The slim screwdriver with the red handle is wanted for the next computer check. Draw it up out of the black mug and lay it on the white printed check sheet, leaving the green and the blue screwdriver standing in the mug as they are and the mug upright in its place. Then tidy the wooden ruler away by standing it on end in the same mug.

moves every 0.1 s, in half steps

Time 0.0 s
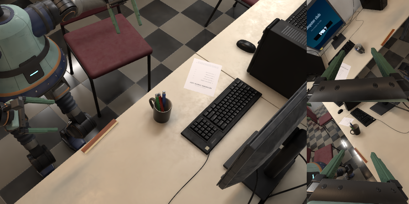C555 R433713384567563539519536409080e340722348 L489704480535556425408538486080e454730562

L500500500500500500494
L508512493499496510500
L519532481496490526488
L532554470495482542500
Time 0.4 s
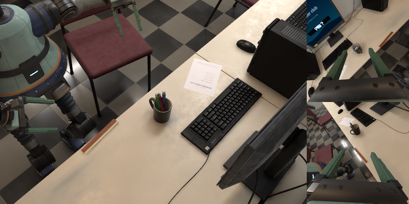C555 R432713384567563539519536409080e340722348 L491709477531559426405524480064e454729562

L539566463496472554490
L543570461496464558500
L543570461498456558492
L539566465500452554500
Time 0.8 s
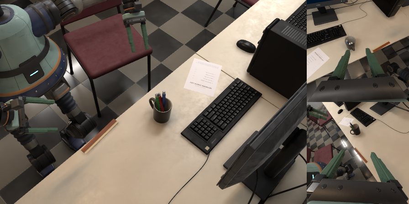C555 R432713384567563539519536409080e340722348 L501724469523570432413483453047e458722563

L540560469500448550493
L538556471500446548500
L534552471499444544500
L534550471499440542500
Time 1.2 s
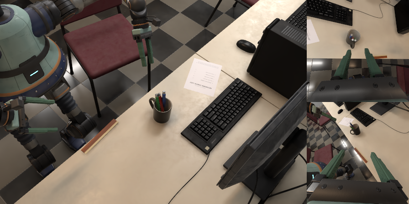C555 R432713384567563539518536409080e340722348 L509737462522577441450457425041e465711561

L532548473497440540500
L532548475495442538500
L532550473495442537497
L526546472498456526500
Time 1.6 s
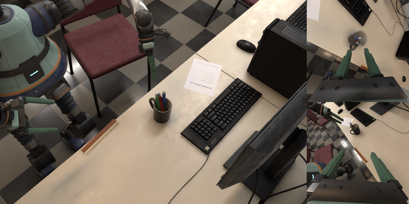C555 R433713384567563539518536409080e340722348 L516748456523582448499447415037e473700554

L516542475499478512500
L511528483498492504500
L504512494
hold
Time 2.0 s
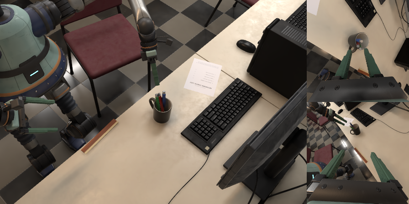C555 R432713384567563539519536409080e340722348 L518753453523583449507446416038e477694549

hold
L502502498
L507518487
L512534479
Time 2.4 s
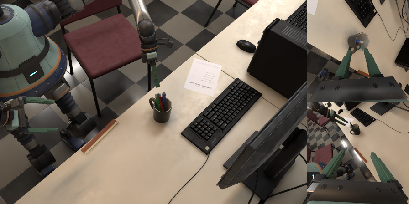C555 R432713384567563539519536409080e340722348 L519755451523583449506446416038e478693548

L514538475
L512534477e519470462
L509528483e515472465
L507524483e514480469
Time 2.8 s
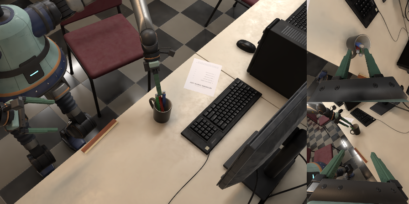C555 R432713384567563539519536409080e340722348 L521762447523583449506446416038e482687540

L507526485e514482467
L507524487e512482469
L503512492e506488479
L500504498
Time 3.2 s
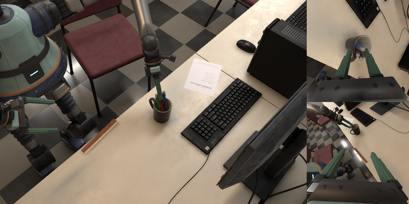C555 R432713384567563539519536409080e340722348 L522766444523583449506446416038e485684534

L500500500
L500498500500500502463
hold
L500500500
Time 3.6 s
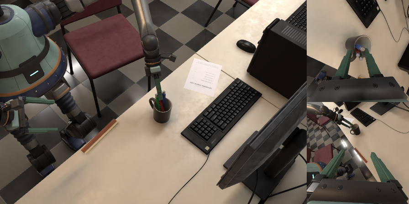C555 R432713384567563539519536409080e340722348 L522766444522583449507446416037e485684534

hold
hold
hold
hold
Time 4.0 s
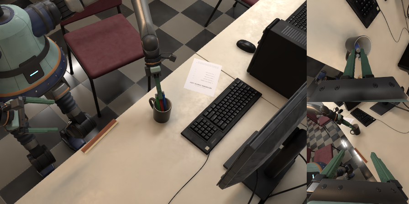C555 R432713384567563539519536409080e340722348 L522766444523583449507446416013e485684534

hold
hold
hold
L497488508
L491474517
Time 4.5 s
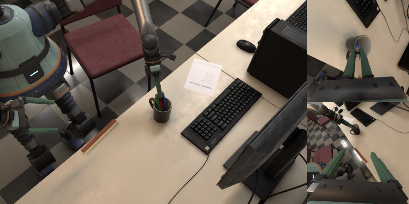C555 R433713384567563539519536409080e340722348 L522764445523583449507446416013e484684535

L491468519
L493474517
L495486510
L498494504
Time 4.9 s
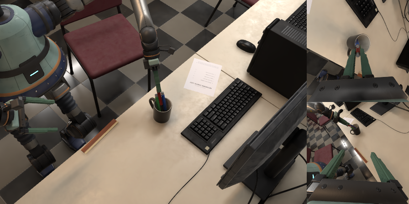C555 R432713384567563539519536409080e340722348 L520760448523583449507446416013e481685541

hold
hold
L493478515
L488454529
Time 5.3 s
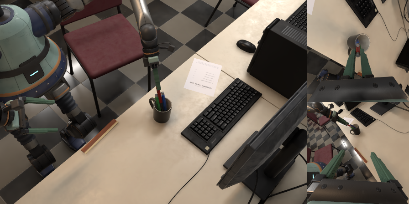C555 R433713384567563539519536409080e340722348 L519756451523583449507446416013e480686543

L485438535
L483428537
L485420535
L490414533500502498500
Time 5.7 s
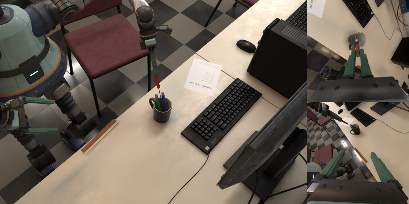C555 R432713384567563539519536409080e340722348 L516740459523583448507446416012e474697554

L505424536501504492500
L525446542505508486500
L558488554508516473500e487548509
L583532560509522461500e477564514
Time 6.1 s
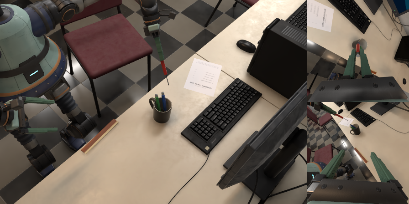C555 R432713384567563539519536409080e340722348 L524732469531580449490449414012e471707556

L593554563509522455500
L595560565511522455500
L591558561511522457500
L589562559511520457500
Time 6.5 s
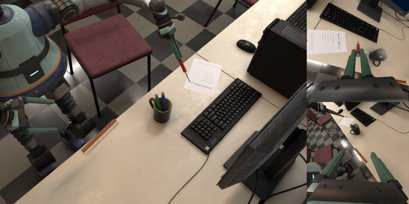C555 R432713384567563539519536409080e340722348 L544746483547572448461464415012e465721558

L589566557509520455500
L584568556509522457500
L582568556509520459500
L580568554509518459500
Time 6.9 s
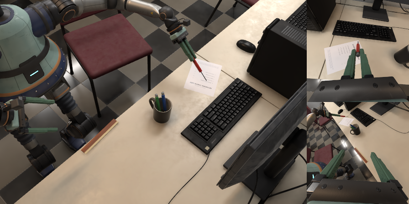C555 R432713384567563539519536409080e340722348 L563761496559559445440485421012e461730557

L572564549507516463500
L559558540506514471500
L534556524505508482500
L511554511
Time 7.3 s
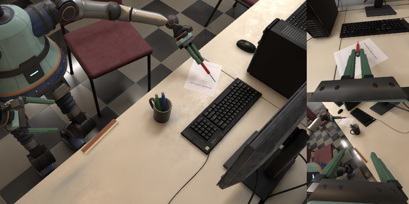C555 R433713384567563539519536409080e340722348 L572774503564550442432500426012e464739548

L495552510
L489550513
L487550511
L491546509
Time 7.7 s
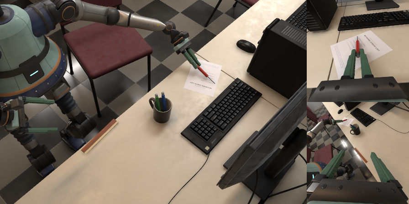C555 R432713384567563539519536409080e340722348 L570785505564550442433500426012e462744545

L494528504
hold
hold
L500502500
L500506502
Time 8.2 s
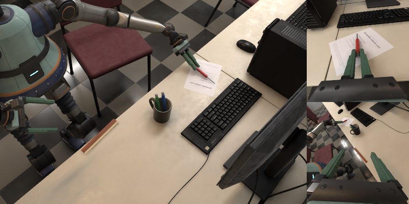C555 R432713384567563539519536409080e340722348 L570787505564550442433500426012e461746545

L500510502
L500512500
L500512500
L500512500
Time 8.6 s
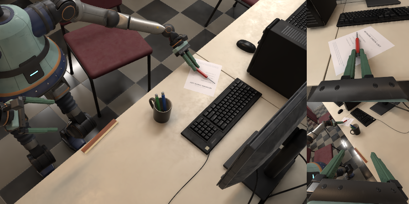C555 R432713384567563539519536409080e340722348 L570789506564550442433500426012e461747544

L500514500
L500512500
L502512500
L500500500
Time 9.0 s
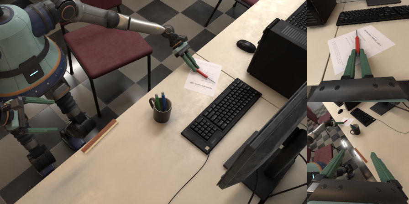C555 R432713384567563539519536409080e340722348 L570790506564549441433500426012e462747542

hold
hold
hold
hold
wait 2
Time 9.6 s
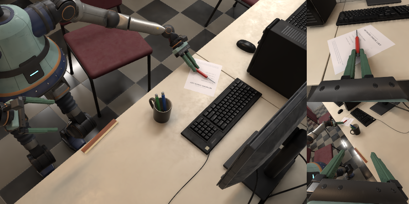C555 R432713384567563539519536409080e340722348 L570790506564550442433500426012e461747543

L502498500500502500518
hold
hold
L500500500
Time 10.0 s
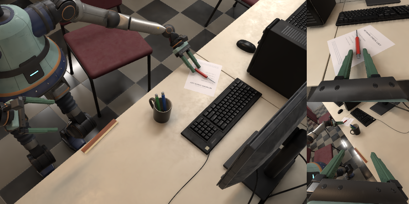C555 R432713384567563539519536409080e340722348 L570790506563550441432500427030e462747543

hold
hold
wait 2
R502504502500498500496 L500496500
R509528507496490498500 L496478502
